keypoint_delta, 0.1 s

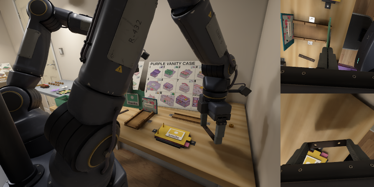R 223 293 390, 0 100 0, 0 0 -100, 89. L -60 179 572, 0 100 -5, -49 -5 -87, 1. Base. Camera 369, -2 33 94, 100 7 0

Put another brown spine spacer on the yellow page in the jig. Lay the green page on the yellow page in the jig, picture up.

R461495527515500492484500508 L511484545510493470500497464 B500500500
